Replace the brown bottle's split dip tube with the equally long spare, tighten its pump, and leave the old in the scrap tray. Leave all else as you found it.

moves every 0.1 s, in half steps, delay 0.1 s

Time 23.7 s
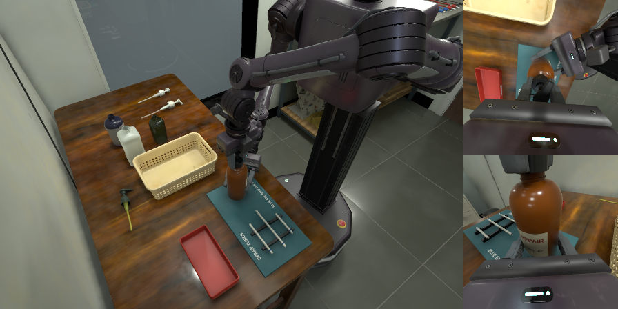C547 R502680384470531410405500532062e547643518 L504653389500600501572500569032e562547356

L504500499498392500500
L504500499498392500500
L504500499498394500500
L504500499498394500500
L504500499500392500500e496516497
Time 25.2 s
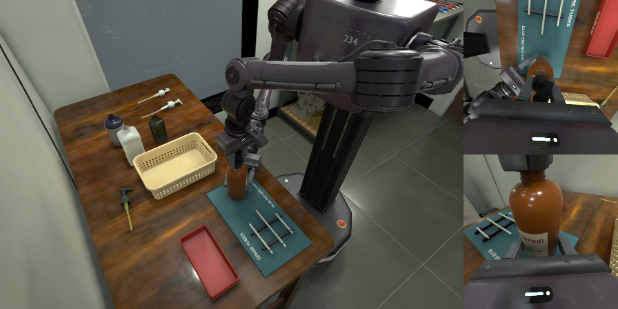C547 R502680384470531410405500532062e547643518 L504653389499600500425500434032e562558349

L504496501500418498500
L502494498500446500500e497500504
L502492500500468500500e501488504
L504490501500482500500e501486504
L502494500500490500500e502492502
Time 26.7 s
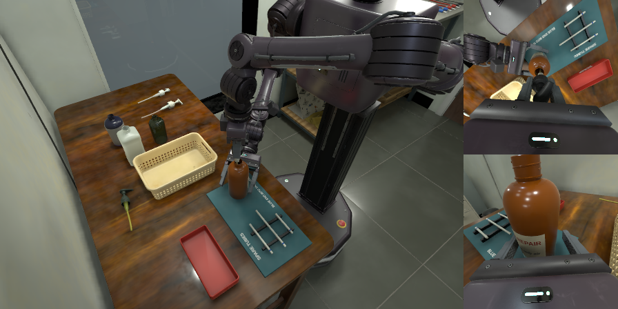C547 R502681384469531410405500532092e545643518 L504638389500600500493500400032e565548351

R504494501e485498504 L502420500500452500500e521450518
R505488507e482492509 L502420498500452500500e523452520
R508480513e479486519 L504422499502454502500e525454518
R512468526e475476532 L509430495505458505500e533468497
R515454535500498500500 L516444486511466508500e539486472
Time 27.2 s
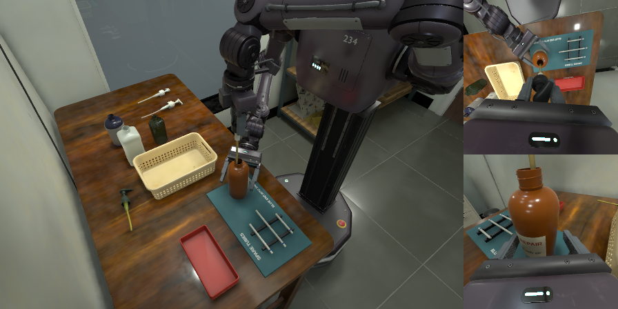C547 R503678387469531410405500532092e541641521 L504616389499600501537501407032e572533356

R510438536500492500500 L524464478516478513500
R505426531502482500500 L533480469521488518500
R495414521502472500500 L538496464525494520500e585548402
R486406512504464503500 L539506462527498523500
R481402505504458503500 L539512460528500525500
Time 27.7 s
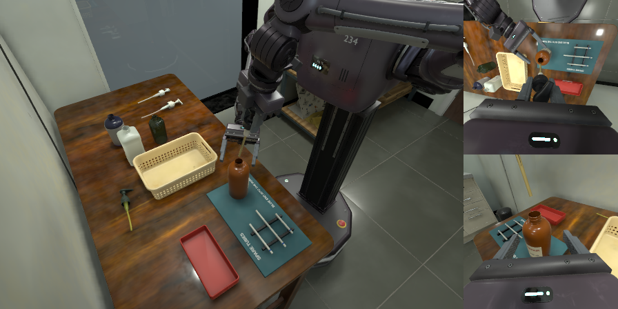C547 R503658395485532407401499516092e528627534 L512610381482597518549525416032e590537339

R481402503506454501500 L541514462528500527500
R486408500506452501500 L540518464528500527500
R490418496506454501500 L538520464528502525500
R502440486506458501500e446514445 L536520467527502523500
R518462475504460501500e458554422 L533522471525500522500
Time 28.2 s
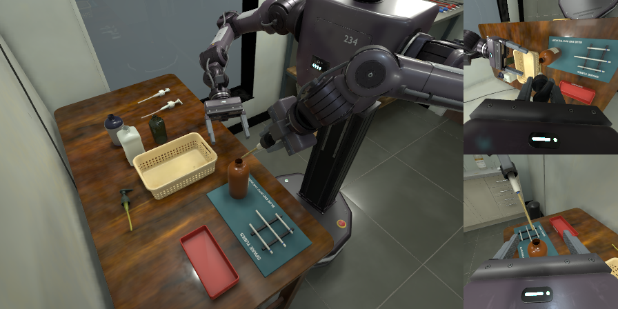C547 R499634395524538411404498473092e501607532 L522615370460581543538557427032e620557322

R539482460504460499500e455560402 L531526471524500524500
R553496448504458501500e449544387 L531528471526500525500
R553502446504460503500e453524391 L528528474527500523500
R546502455504468501500e464512407 L524528477523500520500
R533502471502478500500 L517520484516500515500
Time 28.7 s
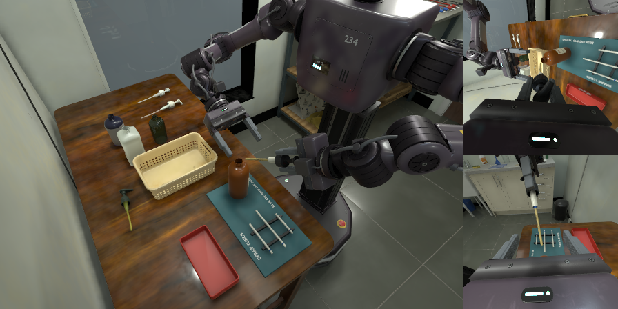C547 R511631382556541428421500439092e488619507 L529622362444558560523580444032e645573324

R519500485500488502500 L511512494511500510500
R509500497500494500500 L506506501505500505500
R504498503500498500500
R500498502
hold
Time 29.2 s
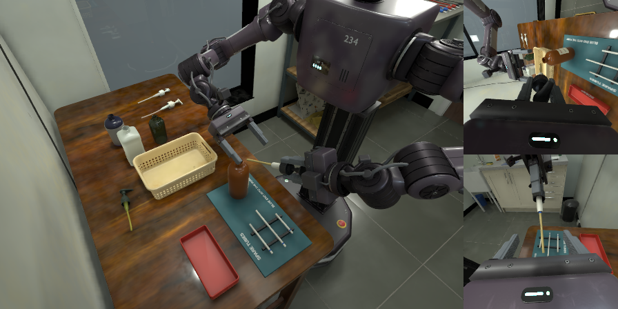C547 R515631379562542434427500432092e485620497 L532625361441550564517585450032e650576326

hold
L502498500
hold
R499500504
hold
hold
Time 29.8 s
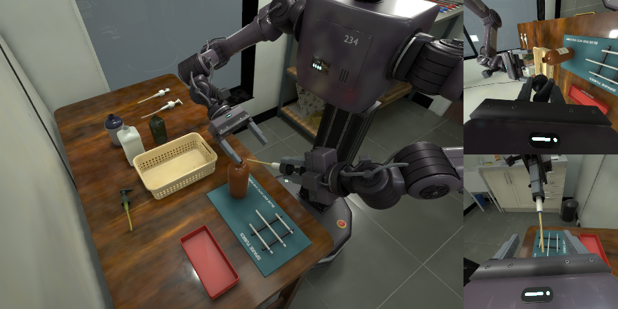C547 R514631379562542433427500432092e485620497 L532625360441550564517585450032e650576326

R507502495500500500460
R512506488500500500460
R517510482500500500460
R520510479
R519510481
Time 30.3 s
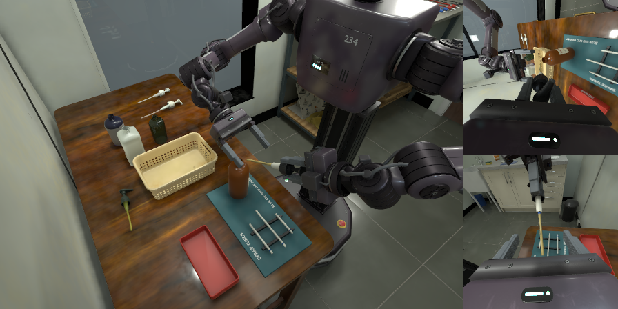C547 R517633376562542433427500432092e486621494 L532625360441550564518585450032e650576326

R516508486500500500460
R509504493500500502460
R504500501500500500460
R502498502500500500460
R500500502500500500460
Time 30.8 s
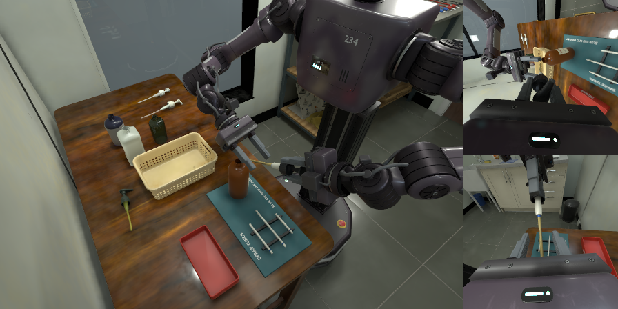C547 R520635372562542434427500432041e486623491 L532625360441550564517585450032e650576326

hold
hold
hold
R501498504
hold
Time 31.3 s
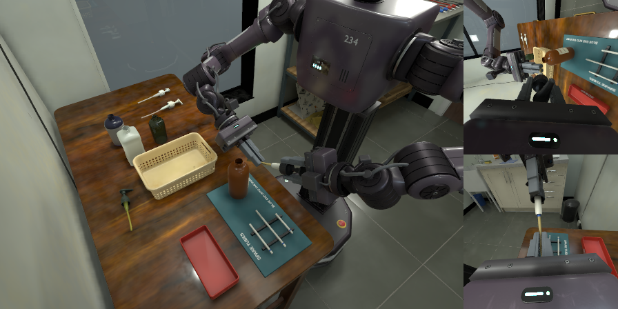C547 R520635372562542434427500432004e486623491 L532625360441550564518585450032e650576326

hold
L502498500
L505494497
L512490490
L519484483
R500498502 L526476476
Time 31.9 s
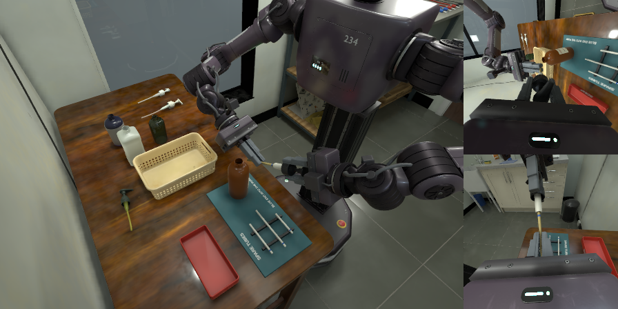C547 R520635373562542434427500432004e486623491 L533624359441550564518585450032e651576326

R496500499502502500500 L531472469
R483502489506506503500 L534470465
R469506477507510505500 L534470467
R451510462513514508500 L526476474
R433514451518518511500 L517486484
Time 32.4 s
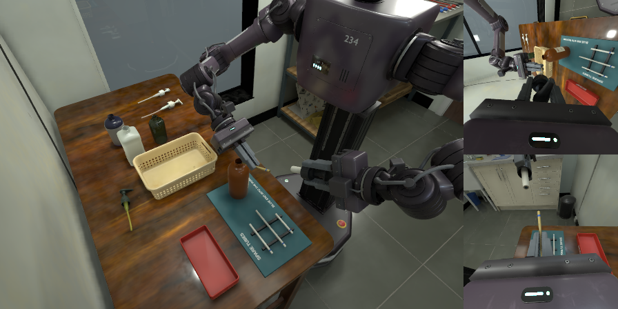C547 R515636368557547433423501436004e485622488 L542616349441550563518585450032e658576330

R428520442520520513500 L507492493
R431530440522522514500
R439542440520520513500 L502498502
R451550441517518511500
R461558443515516510500
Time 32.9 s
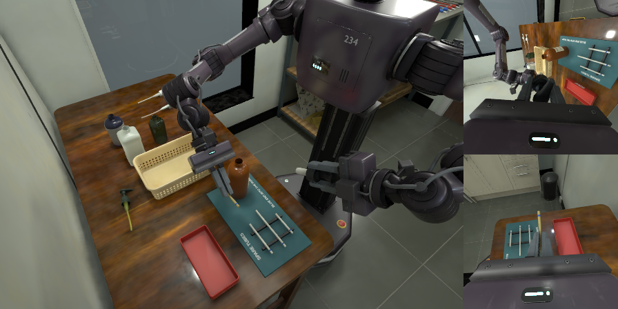C547 R497645351538566435413503451004e481616470 L543615348441550564518585450032e660577331

R466566444513514510500
R468568444513514508500
R468566446513514508500
R471566451511512508500
R474564457509510508500
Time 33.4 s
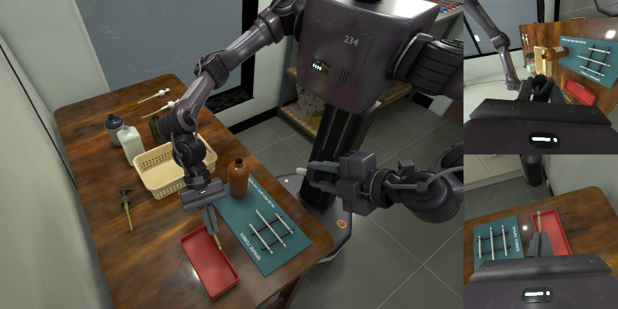C547 R487664335525576440407502464004e485612451 L543615348441550564518585450032e660577331

R479556468505508505500
R487546482503506505500
R493532493502504502500
R498520500
R500508502
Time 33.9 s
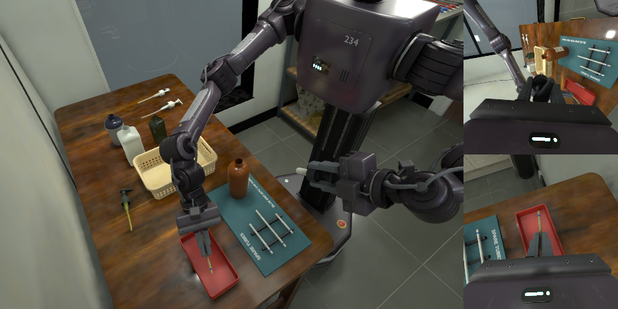C547 R483677328518580443405500469004e491610439 L543615348441550564518585450032e660577331

hold
R502498502
hold
hold
hold
R501496504 L499498506
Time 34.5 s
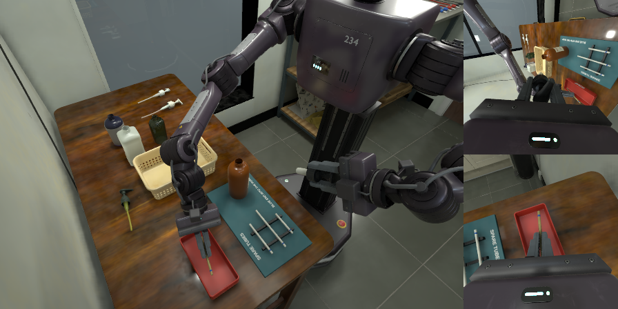C547 R483678327519580443405500469004e492610438 L543615348441550564518585450032e660577331

R501496506
hold
hold
hold
R504506503
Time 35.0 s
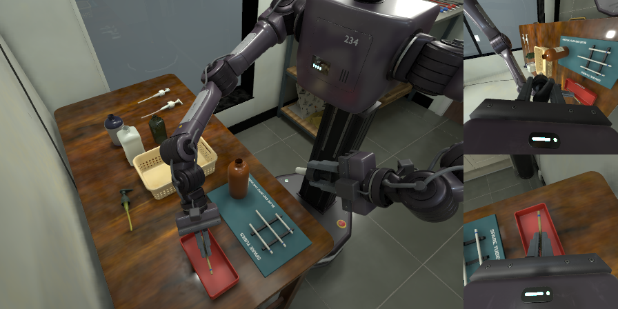C547 R483677328519580443405500469004e491611439 L543615348441550564518585450032e660577331

R504514503
R503526505500498500500
R501536504 L499498504
R503538505
R503534505
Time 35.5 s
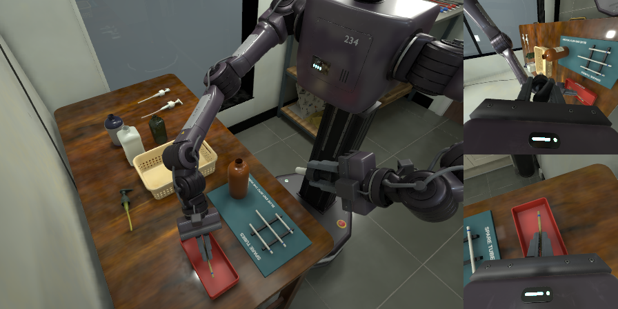C547 R483685328519580443405500468004e493611437 L543615348441550564518585450032e660577331

R501524504 L501498504
R503514505498498500500
hold
R501498504500500500500
hold
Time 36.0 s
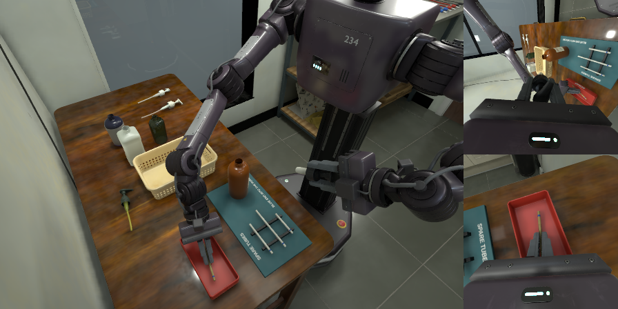C547 R484690328520580443406500467004e496613435 L543615348441550564518585450032e660577331

hold
R501498504500500500524
hold
hold
hold
hold
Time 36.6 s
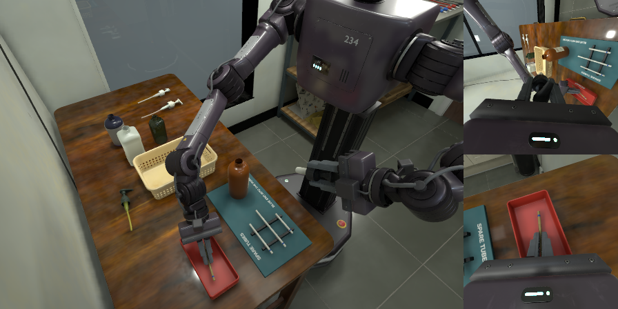C547 R483690328520580443405500467004e496612435 L543615348441550564518585450032e660577331

hold
hold
hold
R501496504
R501486504
R503474505
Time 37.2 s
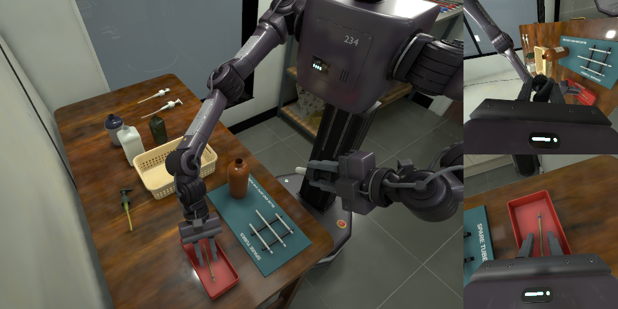C547 R484689328520580443405500467028e496612435 L543615348441550564518585450032e660577331

R511464508500498500500e492504513
R520458513500496500500
R538460518500494500500
R555464523502490500500
R570476530502488500500
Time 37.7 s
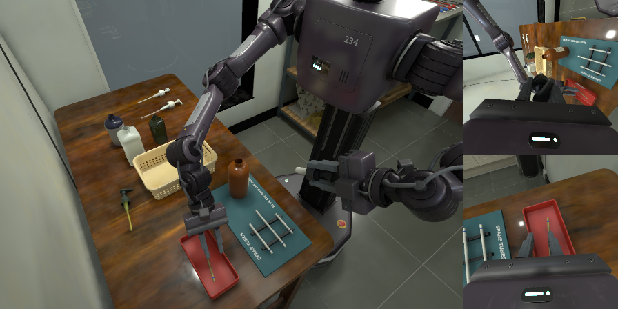C547 R490680330522580444407500464028e492614441 L543615348441550564517585450032e660577331

R580486533502486500500
R585494536502484500500
R585494536502484500500
R577498535502486500500
R566500529502488500500
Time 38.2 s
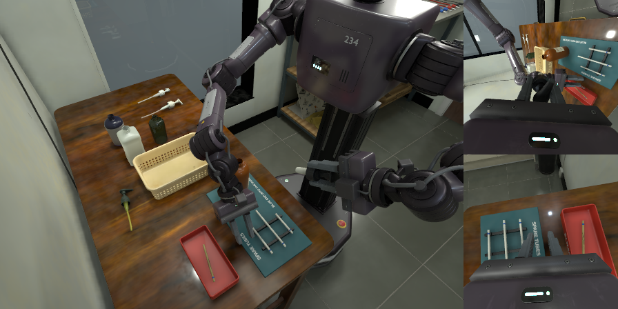C547 R512677339528581449413500451028e490619449 L543615348441550564517585450032e660577331

R549502522502490500500
R534502514500494500500
R519504509500496500500
R507504505
hold
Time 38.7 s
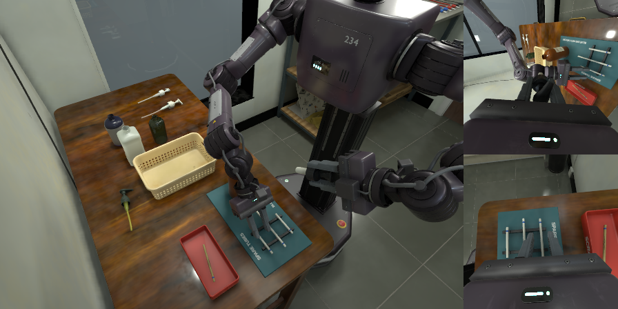C547 R522678343531582452416500446028e491622452 L543615348441550564518585450032e660577331

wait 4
R500498502
hold
R500498502
hold
hold
R500504502
R500514502
R502526500
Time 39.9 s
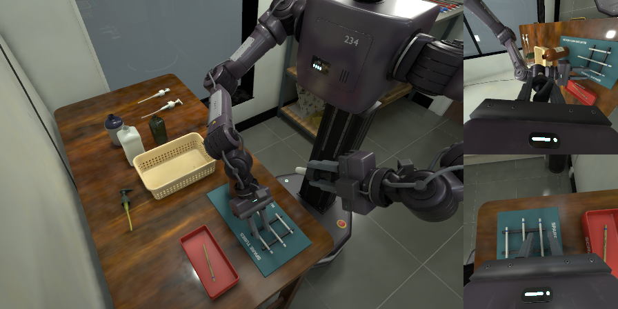C547 R522679343531582452416500446028e491622451 L543615348441550564518585450032e660577331

R502532498
R502532498
R502530500
R504520503498500500500
R502510502
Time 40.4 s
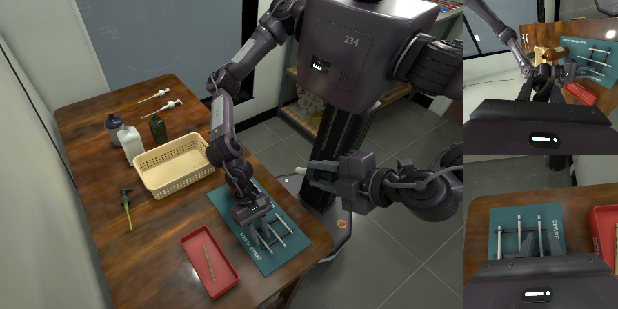C547 R522687342531582452416500446028e493624450 L543615348441550564518585450032e660577331

hold
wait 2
R501498504500500500472
hold
R500498502
hold
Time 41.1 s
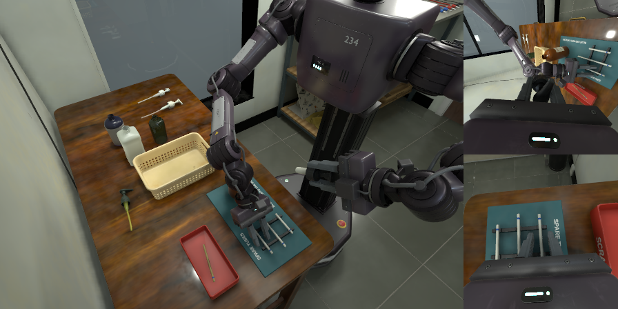C547 R522689342531582452416500446028e494625451 L543615348441550564518585450032e660577331

hold
hold
hold
hold
R499494504e505504497
R499488504
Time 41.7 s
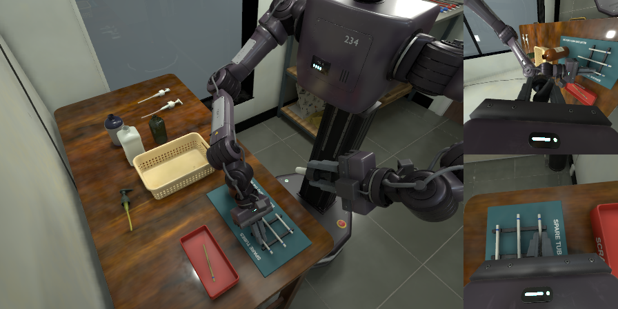C547 R522688342531582452416500446005e494625451 L543615348441550564518585450032e660577331

R501472504498500498500
R501454506495498495500
R500434512491496494500
R499414516487494490500
R500402524484494487500
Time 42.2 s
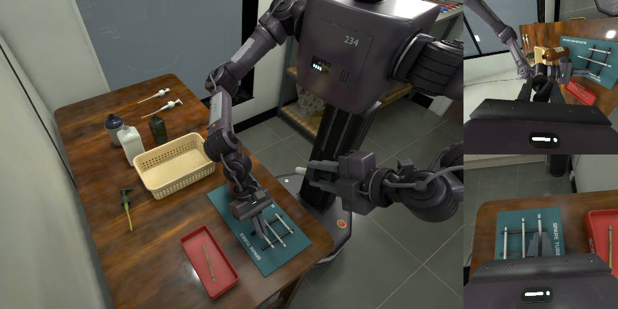C547 R522679343534579449417500445005e491624454 L543615348441550564517585450032e660577331

R501400533482492485500
R499406544480490485500e483500554
R497412556479490482500 L499500506
R497418568477490480500 L492504511
R496426578477490482500 L485510518
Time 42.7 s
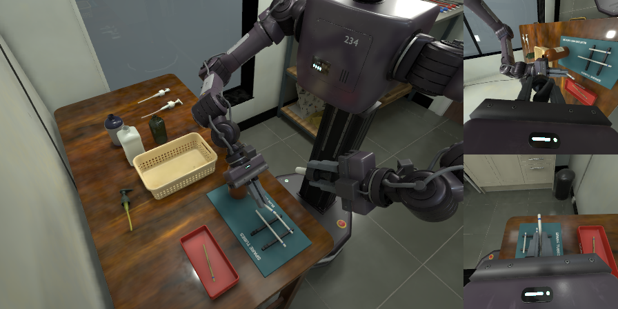C547 R522652353548563439421501438005e486623469 L543615348441550564517585450032e660577331

R494436576479492482500 L477516527
R494448564482492485500 L470522534
R497462546487494490500 L471522532
R498478526493496493500 L475520526e476492486
R500488512495498495500 L483514520
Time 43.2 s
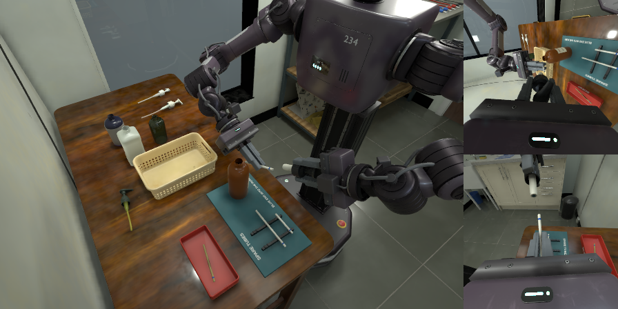C547 R520636371560545434426500433005e485622490 L536620355441550564517585450032e655577328

R501496506 L490508513
L496504510
hold
hold
hold
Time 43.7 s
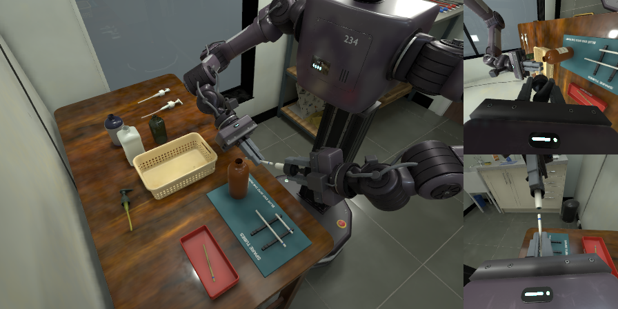C547 R520635373562542433426500432005e485622492 L533623358441550564518585450032e652576327

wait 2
L499500506
L497502508
L494502509
L494502509
L496502510
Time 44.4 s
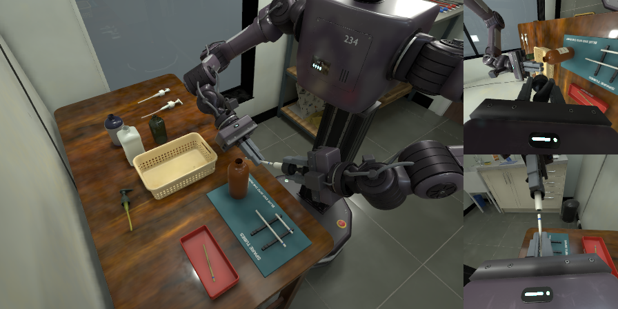C547 R520635373562542433426500432005e485622492 L532623359441550564517585450032e651576326

L496502510
L494502509
L494504509
L494504509
L494504509
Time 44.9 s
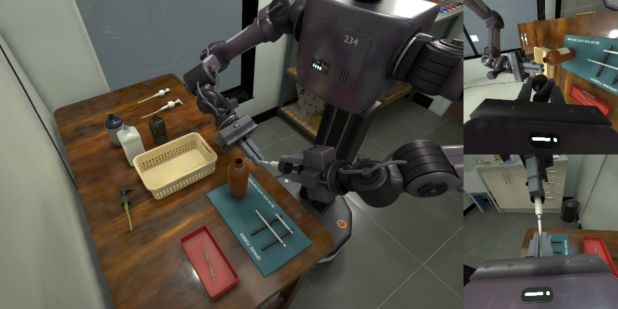C547 R520635373562542433426500432005e485622492 L531624361441550564518585450032e649576326

L494504509
L494504509
L494504511
L494504513
L492506513
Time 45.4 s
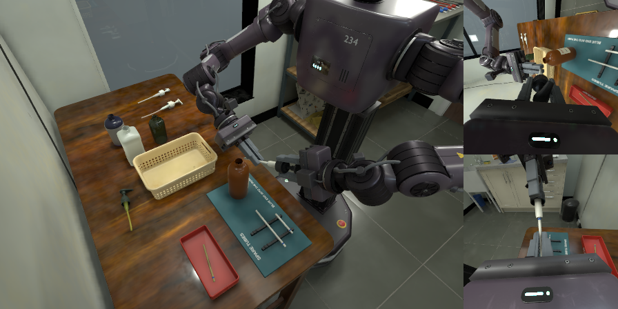C547 R519635373561542433426501432005e485621493 L529626363441550563518585450032e648576325

L492506515
L489508517
R511492496498498500500 L489508518
R504498501500500500500 L504496503
hold
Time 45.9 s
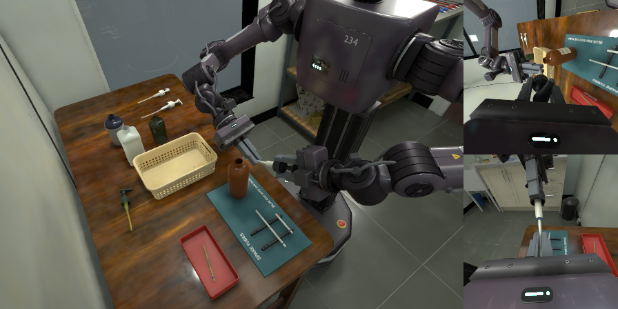C547 R518636374561543434426501432005e485621493 L528626363441550564518585450032e646576324

hold
hold
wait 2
L504496501
L506494499
R500500502 L506494499
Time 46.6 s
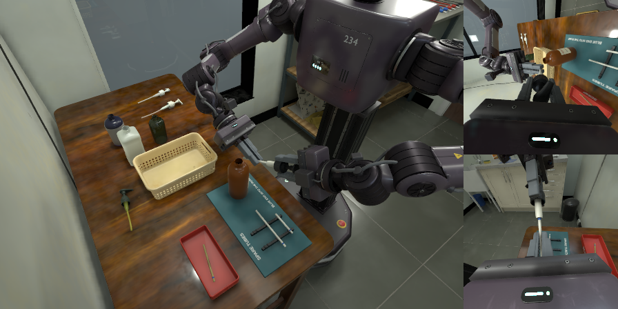C547 R519636374561543434426501432005e485621493 L529626363441550564518585450032e647576325

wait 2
R497502504502502500540
R497502504502502500540
R498500502500502500540
R498502502500502500540
R497502504502500502540
R499498504502500502540
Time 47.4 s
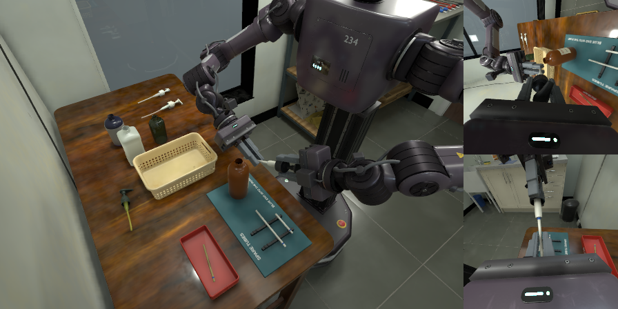C547 R519636373561542433426501433016e485621493 L529625363441550564518585450032e648576325

R499498504500500500540
R497498506500500500540 L500498502
R492492513500500500537 L495494503494504497500
R482486523500502500500 L491488505488508496500
R469484540500506500500 L485482508483512495500
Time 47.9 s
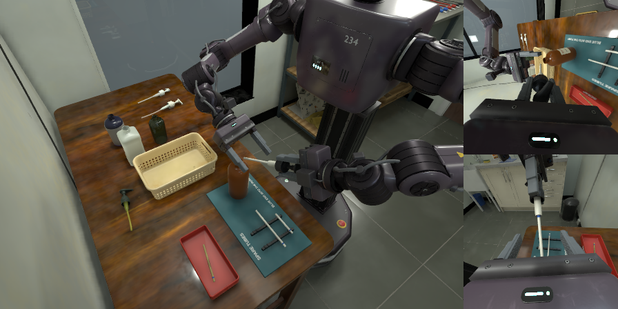C547 R518635375561543434426501432088e485620494 L529625363442551564518584449032e647576325

R459482554498512500500 L478476513477518492500
R449484567496522499500 L475474516473520492500
R444490572496530499500 L475474518471522491500
R451496567496534499500e534428615 L477476519473520492500
R458502558494534499500e528392602 L481480517477516492500
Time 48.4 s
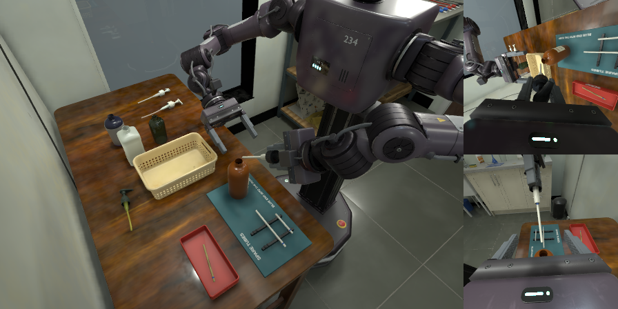C547 R505631389549542424416500446096e489612516 L523619365457568559512569429032e631567321

R469510552494534501500e520356580 L481482515479516495500
R485522544496536501500 L481482517477518494500
R498532536494540499500 L480482521475520492500e426444521
R516546527492544501500 L478482525473520492500e422438530
R529558521492548501500 L477482529471520491500
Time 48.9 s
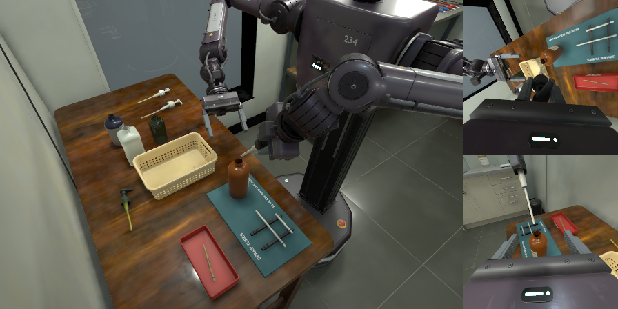C547 R498637403520538410402499478096e493575533 L517614371472583548503551414032e612554323

R538564516492550501500 L477484533471522491500
R542568515492548501500 L478484533471522491500
R537572510494540499500 L480486535471522491500
R530570505498532500500 L482488536471522491500
R520562499498522502500 L482492534471522491500
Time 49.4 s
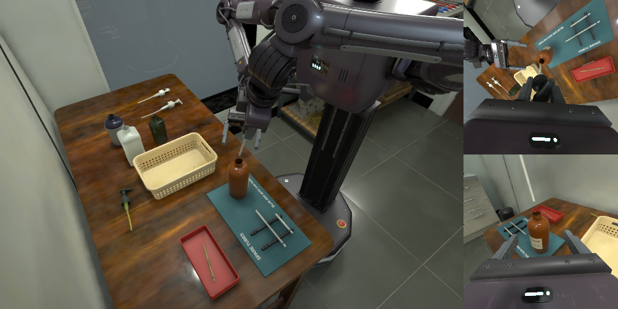C547 R507655407479532408402500522096e503601537 L510610379488596527487525404032e591538337

R511552496498512500500 L484496534473522492500
R505536495500506500500 L487498532475518492500e451466579
R501520494 L490500527479514495500e463474569
R503508496 L495502517486510498500e478484549
L500504510494506499500e489490531
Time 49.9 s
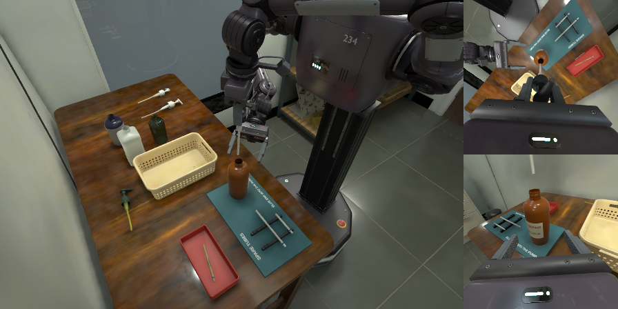C547 R509668407468531411406500534096e515617536 L505609389499600503470503405032e576528358

R504498499 L504502503498504500500e495492519
Le498492512
hold
hold
hold
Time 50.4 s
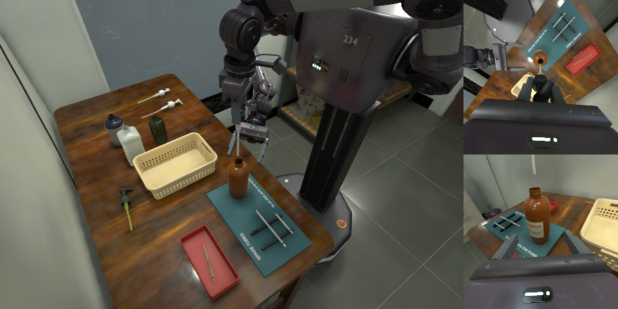C547 R509669406468531411406500533096e515617536 L504610390500600500467500406032e576526362

hold
hold
R504500499 L507500497
hold
L504498499
hold
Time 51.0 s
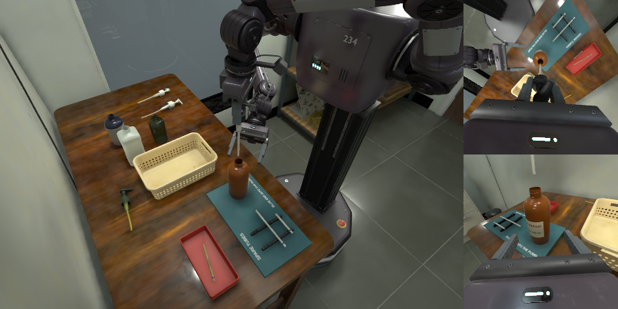C547 R509669406468531411406500533096e515618536 L505610390500600501467500406032e576526362

hold
R502504490 L502506500
R498510477 L504514501500502500500
R494520465500498500500 L504530499500504500500
R489528454 L504544499500506500500
R487532443 L504562501500510500500
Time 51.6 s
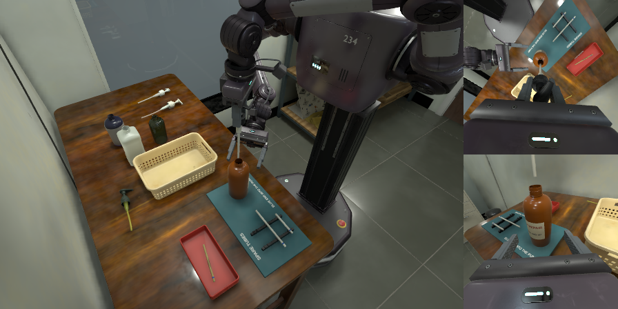C547 R508671402469531410406500533096e516622533 L505614390500600500465500406032e575527361

R486532439 L504576501500512500500e475530492
R486526447 L504588501500512500500e471534493
R488518462 L504592501500510500500
R494512477 L504586501500510500500
R498506488 L502574500500510502500
